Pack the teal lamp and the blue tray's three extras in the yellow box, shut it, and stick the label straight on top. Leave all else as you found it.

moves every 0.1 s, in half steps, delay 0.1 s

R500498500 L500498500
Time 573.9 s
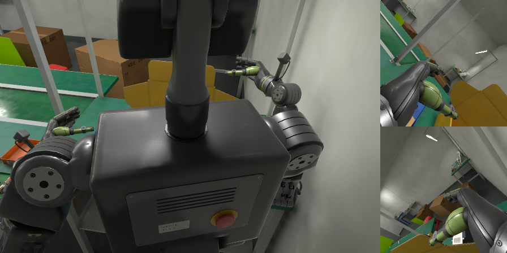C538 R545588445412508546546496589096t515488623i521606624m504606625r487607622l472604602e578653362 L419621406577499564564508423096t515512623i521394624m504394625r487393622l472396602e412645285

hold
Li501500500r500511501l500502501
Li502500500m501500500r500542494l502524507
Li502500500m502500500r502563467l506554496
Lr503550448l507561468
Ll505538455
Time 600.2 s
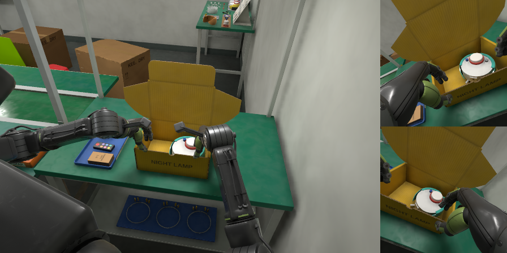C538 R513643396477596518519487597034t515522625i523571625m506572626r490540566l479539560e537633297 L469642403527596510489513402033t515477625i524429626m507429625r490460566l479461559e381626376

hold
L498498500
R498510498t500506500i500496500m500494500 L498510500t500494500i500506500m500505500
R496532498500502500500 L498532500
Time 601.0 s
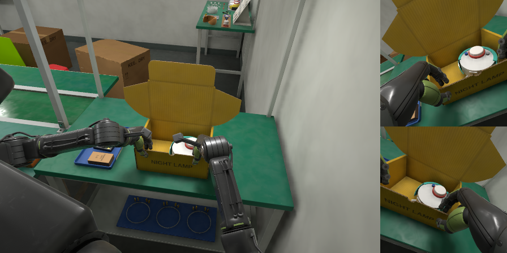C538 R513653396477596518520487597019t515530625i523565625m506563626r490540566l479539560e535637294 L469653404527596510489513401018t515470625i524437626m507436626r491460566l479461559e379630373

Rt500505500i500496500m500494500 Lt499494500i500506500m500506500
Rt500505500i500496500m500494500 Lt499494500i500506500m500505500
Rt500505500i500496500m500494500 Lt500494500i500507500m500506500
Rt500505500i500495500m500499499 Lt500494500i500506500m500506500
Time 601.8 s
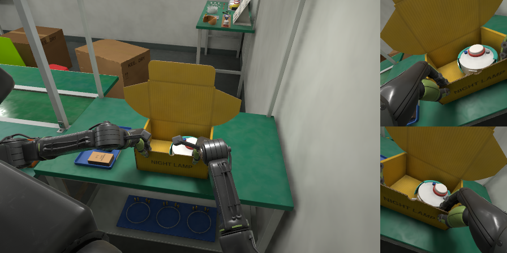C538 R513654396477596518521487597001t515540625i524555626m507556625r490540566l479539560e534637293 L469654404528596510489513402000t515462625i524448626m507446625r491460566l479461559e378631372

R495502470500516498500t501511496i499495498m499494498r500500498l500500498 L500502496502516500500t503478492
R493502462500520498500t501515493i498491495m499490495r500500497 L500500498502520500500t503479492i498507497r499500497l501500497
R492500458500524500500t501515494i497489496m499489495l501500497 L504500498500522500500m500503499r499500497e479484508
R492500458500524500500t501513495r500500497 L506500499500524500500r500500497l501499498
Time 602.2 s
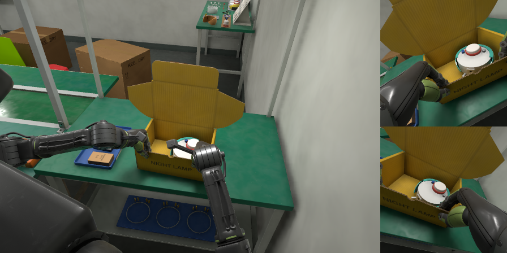C538 R512655390480596521533486593000t515544624i524556625m506557626r490540564l479539558e533640289 L469654403529596506476513404000t515462625i524450626m506449624r490460562l479461556e375629373

R495500462498522500500r500500497l501501498 L506500499502522500500r500500497l500500498
R493500468498518500500r500500497l500500498 L506498499502518500500
R496500478498512500500r500500497l500500498 L506498499500514500500i498507497r500499497l500500498
R499500486
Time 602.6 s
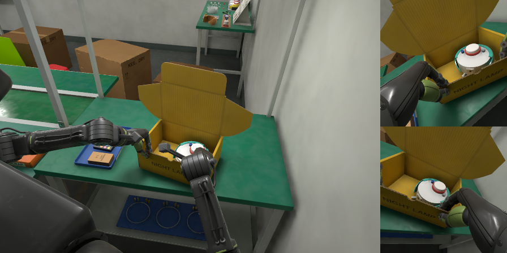C538 R510655384483596524547486587000t515543624i523556626m507557626r490540560l479540555e529644285 L470654403529596502462513408000t515462625i524450626m506448624r490460559l479461553e371626374

Rr500501497l500501498
Lr500499499l500499499
hold
R500498498500500500500i498490496r499501499l500501498
Lr499499499l500499499
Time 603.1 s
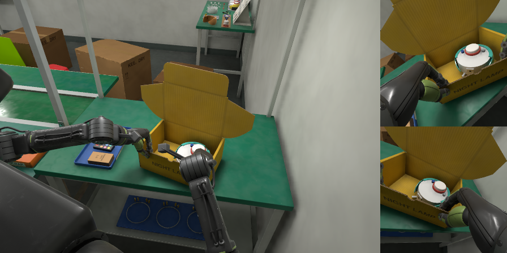C538 R510655383483596524548487587000t515543624i523556626m506556626r490541557l479541552e529645284 L470654403529596501461513409000t515462625i524450626m506448624r490458557l478459552e371626374

hold
Rm499490495r500501499
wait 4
Rt501510496i499493497m500493496r500501500
Rt500503499i500498499m500498499r500501500
Rt500499500i500501500m500501500r500499500
Rt500497500i500503500m499503500r500499500
R500498498t500493500i500505500m500505500
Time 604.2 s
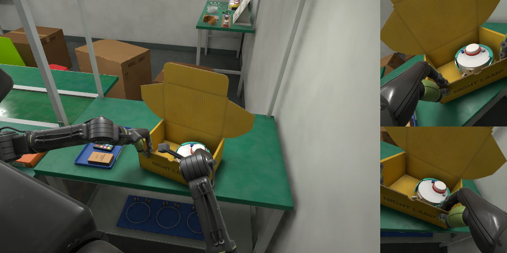C538 R510655383483596524548487587001t515542624i524557626m506558626r490542556l478541551e529645284 L470654403529596501461513409000t515462625i524449626m506448624r490458556l478459551e371626374

Rt500484500i500513499m500513499r500499502l501498502
Rt500487501i500510500m500510500r500499506l500498505
Rt500492500i500505500m500504500r500499505l500499504
Rl500500503
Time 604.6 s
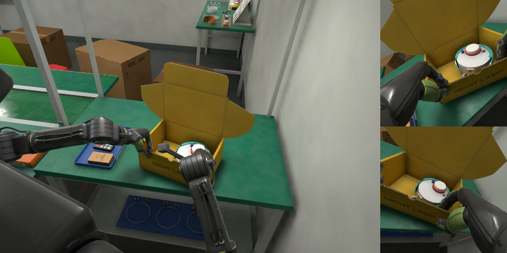C538 R510655383483596524548487587026t515528625i524568625m506569625r490541560l478539554e529645284 L470654403529596501461513409000t515462625i524449626m506448624r490458556l478459551e371626374

Rt500499500r500500502l500501503
Rr500500502
Rr500500502l500500502
Rr500500502
Rr500500502
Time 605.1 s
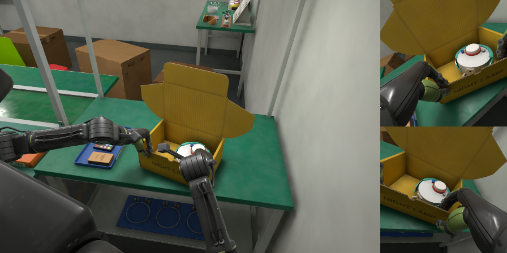C538 R510655383483596524548487587026t515526625i524568625m506568625r490541564l478540558e529645284 L470654403529596501461513409000t515462625i524449626m506448624r490458556l478459551e371626374

Rr500500502l501500501
hold
R500496498
R500484496l500499501
R500470496 Lt503478492i498507497r500499500
R502454498
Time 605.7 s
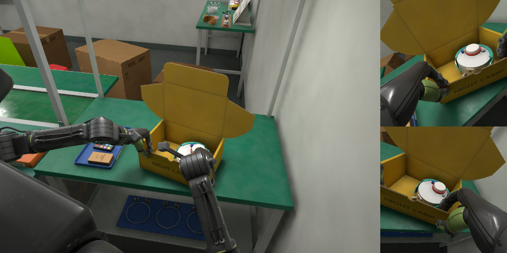C538 R510653383483596524548487587026t515526625i524568625m506568625r490541566l479539559e529645285 L470654403529596501461513409000t515462625i524449626m506448624r490458556l478459551e371626374

R504440496
R515426487504504506500
R530416475509508509500
R543418464511508509500
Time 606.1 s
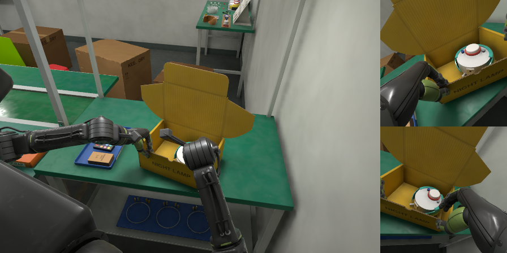C538 R512639381481595527550486586026t515526625i524568625m506568625r490540566l479539560e531642289 L470654403529596501461513409000t515461625i524449626m506448624r490457556l478459551e371626374

R553422459511508509500
R557426457513506507500
R558428455515506507500
R560434453517506507500
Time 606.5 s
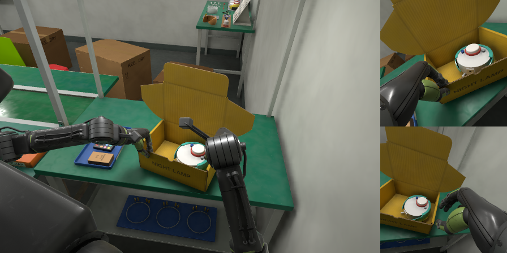C538 R524622373478590537555481581026t515526625i524568625m506568625r490540566l479539560e538638285 L470654403529596501461513409000t515461625i524449626m506448624r490457556l478459551e371626374

R562436451522504504500
R560436447526504502500
R554444449526504502500
R529468469516502501500
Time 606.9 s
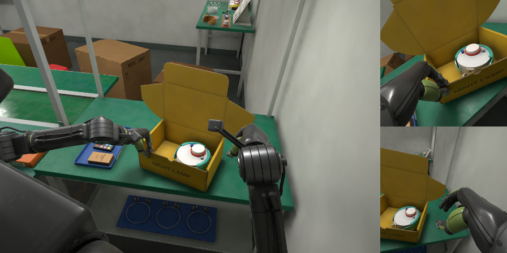C538 R537608362477582552559469575026t515526625i524568625m506568625r490540566l479539560e543636273 L470654403529596501461513409000t515461625i524449626m506448624r490457556l478459551e371626374

R507490489506500499500
hold
hold
hold
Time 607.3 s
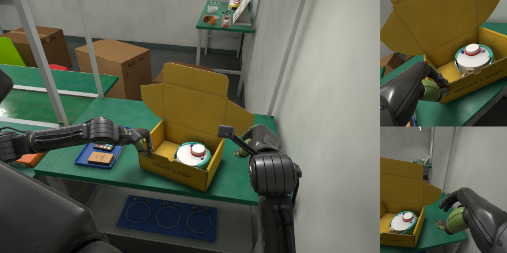C538 R539605360477579556559465573026t515526625i524568625m506568625r490540566l479539560e543636268 L471654403529596501461513409000t515461625i524449626m506448624r490457556l478459551e371626374

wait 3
Lt502484494i498505498m500502499
Lt501495499i500501500m500501500
Lt500501500i500499501m500499500
Lt500503500i501494501m500497500
Lt500505500i500493501m500494500
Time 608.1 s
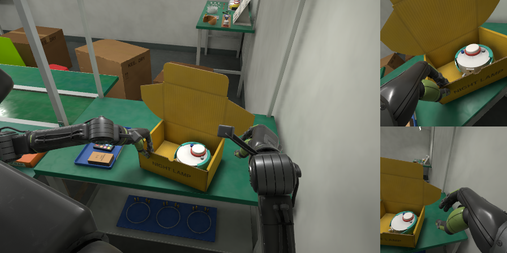C538 R539606360477579556559465573026t515526625i524568625m506568625r490540566l479539560e543636269 L471654403529596501461513409001t515463625i524448626m507447625r490457556l478459551e371626374

Lt500517498i501480498m500482500r500500503l500501501
Lt500525499i499464497m500472501r500501504l501502505
L498498498t500532499i500462496m500470501r500504505l500501504
Lt501529500i499470499m500469501r500502505l501501506
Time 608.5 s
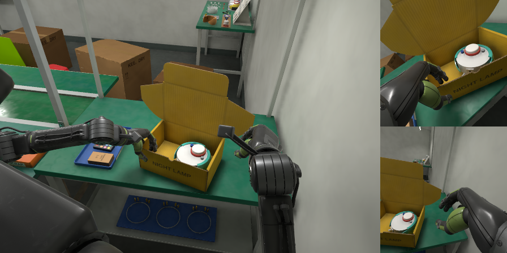C538 R539606360477579556559465573026t515526625i524568625m506568625r490540566l479539560e543636269 L471655403529596501461513409045t515483625i524421626m507423626r490458560l478460554e371626374

Lm500478500r500500504
Lt500512499i499495501m500487499r500499503l501501504
Li500497500r500500502l500500502
hold
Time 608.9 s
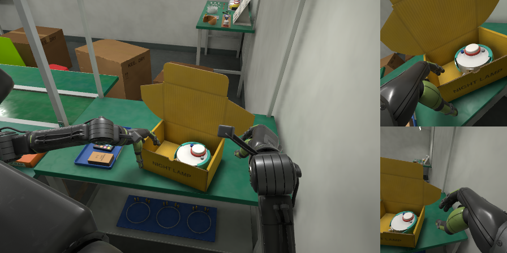C538 R539606360477579556559465573026t515526625i524568625m506568625r490540566l479539560e543636269 L471655403529596501461513409096t515509624i523398625m507397626r490459565l479461559e371626374

Lr500500501
Lr500500501
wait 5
L498494498
L498484498
L498468500
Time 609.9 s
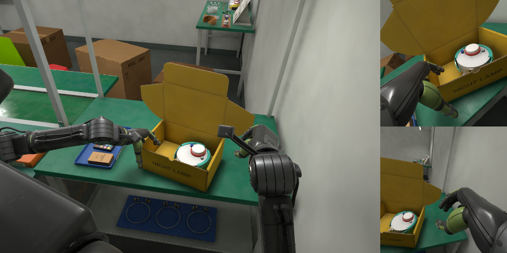C538 R539606360477579556559465573026t515526625i524568625m506568625r490540566l479539560e543636269 L471654403529596501461513409096t515510624i524396625m507396625r490460566l478461560e371626374

L500450500
L498440500500504500500
L494446499502516502500
L486456501504526506500
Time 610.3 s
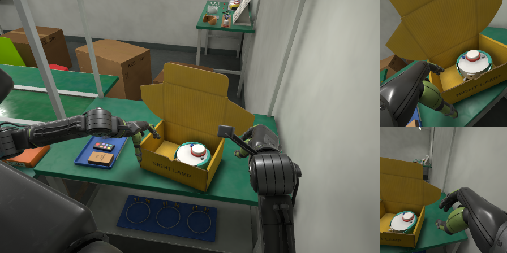C538 R539606360477579556559465573026t515526625i524568625m506568625r490540566l479539560e543636269 L471645403529596501460513409096t515510624i524396625m507396625r490460566l478461560e372623377

L476462504505532508500
L464464505504536506500
L454466506504536506500
R498498498 L446468507504534506500
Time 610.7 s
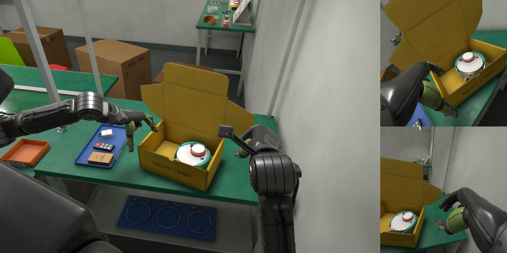C538 R539606360477579556559465573026t515526625i524568625m506568625r490540566l479539560e543636269 L466637404524597498439514422096t515510624i524396625m507396625r490460566l478461560e365615379

L438476507504534506500
L432484508504534506500
L428494506505534508500
L426504506505536508500
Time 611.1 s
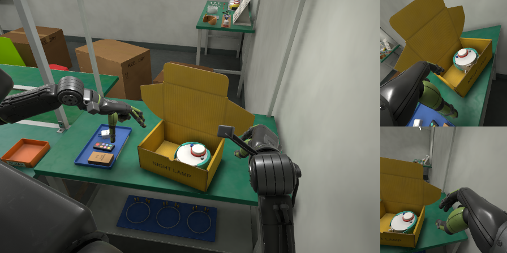C538 R539606360477579556559465573026t515526625i524568625m506568625r490540566l479539560e543637269 L454632405519598496423513438096t515510624i524396625m507396625r490460566l478461560e352606377

L426516506504536506500
L426528506504536506500
L428540506505534508500e460478473
L430546506507534507500e470488476
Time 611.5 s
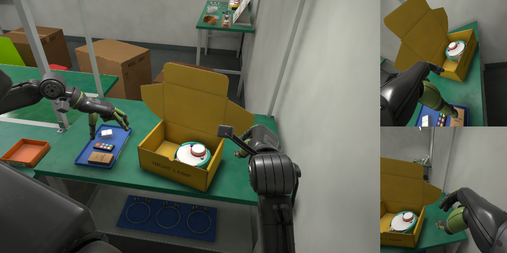C538 R539606360477579556559465573026t515526625i524568625m506568625r490540566l479539560e543637269 L436635407512599495407510464096t515510624i524396625m507396625r490460566l478461560e340601370

L436552505507536507500e480498482
L444560503505536508500
L454560504505536508500
L464558503505534508500
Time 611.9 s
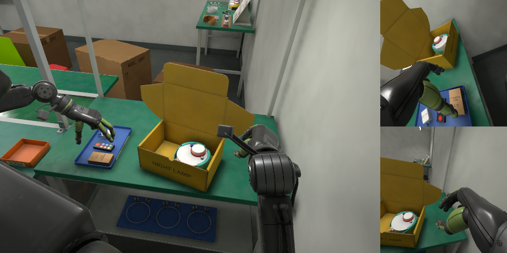C538 R539605360477579556559465573026t515526625i524568625m506568625r490540566l479539560e543636269 L423645409507600497401506486096t515510624i524396625m507396625r490460566l478461560e335599366

L480558500504528506500
L490556499504522504500
L496532498502512502500
L500508498502504502500
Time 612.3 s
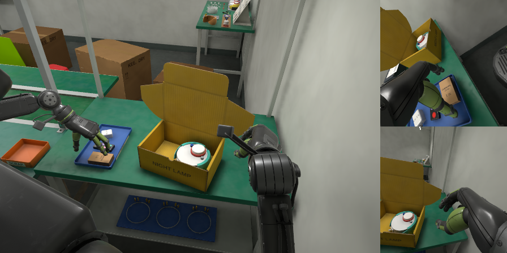C538 R539606360477579556559465573026t515526625i524568625m506568625r490540566l479539560e543636269 L416660410501600499401501511096t515510624i524396625m507396625r490460566l478461560e337604367

hold
hold
hold
hold
L500496496
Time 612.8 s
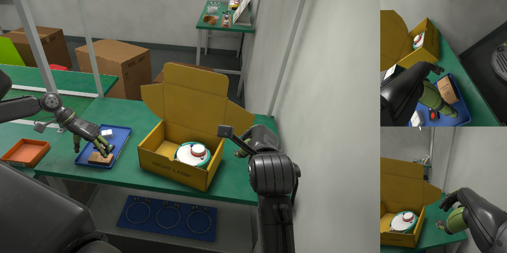C538 R539606360477579556559465573026t515526625i524568625m506568625r490540566l479539560e543636268 L416662410501600500401501513096t515510624i524396625m507396625r490460566l478461560e338605367

L502496496
hold
hold
L502500502
L515514517500498500500
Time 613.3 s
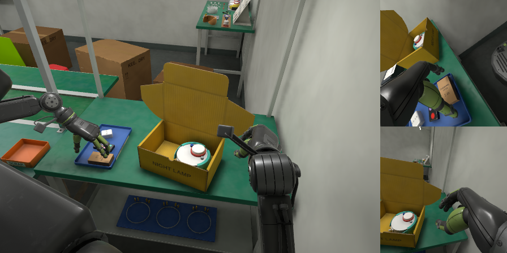C538 R539606360477579556559465573026t515526625i524568625m506568625r490540566l479539560e543636268 L416661410501600500401501513096t515510624i524396625m507396625r490460566l478461560e337605367

L526528528
L524534524500498502500
L513532513
L502526504
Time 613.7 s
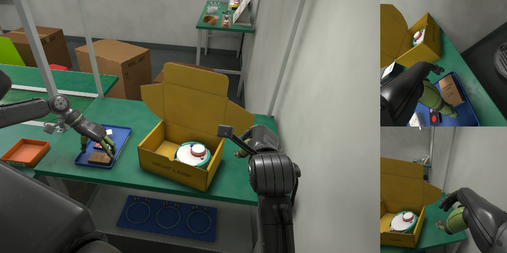C538 R539606360477580556559465573026t515526625i524568625m506568625r490540566l479539560e543636268 L420667415500600499401500512096t515510624i524396625m507396625r490460566l478461560e344609370

L500522498
L500512496
hold
hold
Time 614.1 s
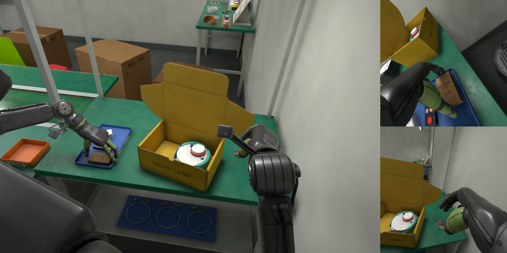C538 R539605360477579556559465573026t515526625i524568625m506568625r490540566l479539560e543636268 L421672415500600500401500512096t515510624i524396625m507396625r490460566l478461560e345612370

L490498501
L480498502500498500500
L476498502
L478498502
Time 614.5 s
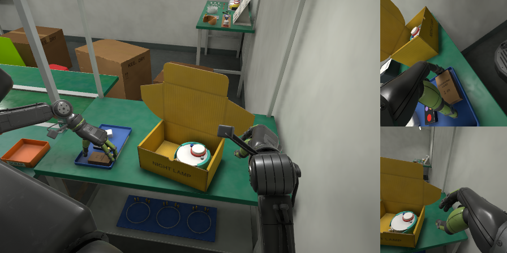C538 R539606360477579556559465573026t515526625i524568625m506568625r490540566l479539560e543636268 L419672416500600500401500511096t515510624i524396625m507394625r490460566l478461560e344611369

L488504501m499503500
L498510498m499504501
L502512498500500500500
L500516498m499504501
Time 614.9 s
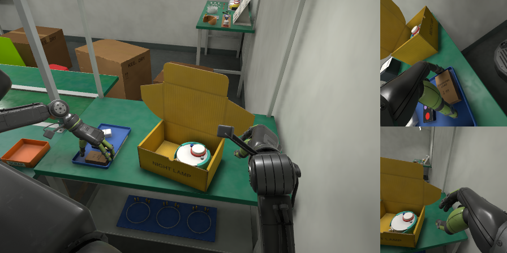C538 R539605360477579556559465573026t515526625i524568625m506568625r490540566l479539560e543636268 L417672416501600500401501511096t515510624i524396625m507394624r490460566l478461560e343611368

Lm499504501
Lm498504501
Lm498504502
L498514496
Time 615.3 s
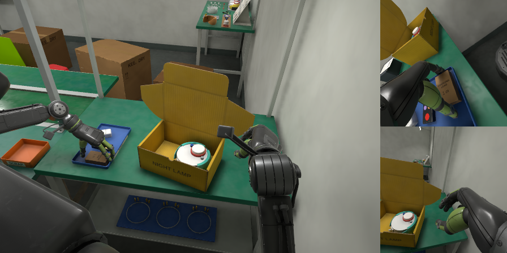C538 R539605360477579556559465573026t515526625i524568625m506568625r490540566l479539560e543636269 L417673416503600500401503511096t515510624i524397625m507395624r490460566l478461560e343612368

Lm498504502
L498508498i500499500m498505502
L498502498498500504500
L496502498500500496500
L496504500499498488500
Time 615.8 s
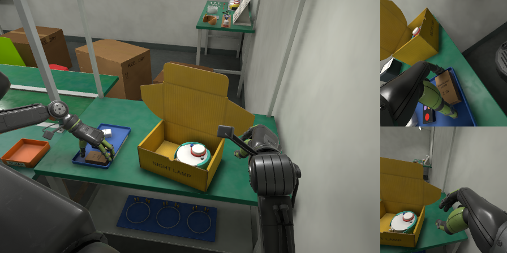C538 R539606360477579556559465573026t515526625i524568625m506568625r490540566l479539560e543636269 L417673416503600500401503511096t515510624i524397625m506396625r490460566l478461560e343612368

L496502500499498490500
hold
L498498498m500504500e498492504
Li500499500m500503500
